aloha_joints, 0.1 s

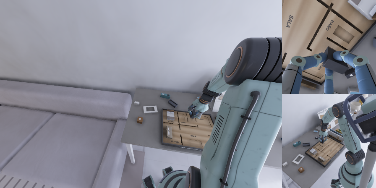R joints 48 21 114 12 38 -29, 285 -327 100, 2 -1 -100, 89 -45 2, 19, tips 0 -14 145, 17 9 146, -17 9 146. Torso joints 260. Base. Camera 51 180 692, 67 -26 -69, -36 -93 0
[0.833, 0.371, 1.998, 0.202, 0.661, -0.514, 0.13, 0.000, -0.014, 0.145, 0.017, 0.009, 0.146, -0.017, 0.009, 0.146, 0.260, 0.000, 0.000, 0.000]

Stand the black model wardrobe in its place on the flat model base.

[0.843, 0.430, 1.981, 0.210, 0.610, -0.485, 0.03, 0.000, -0.010, 0.143, 0.007, 0.005, 0.141, -0.007, 0.006, 0.142, 0.260, 0.000, 0.000, 0.000]
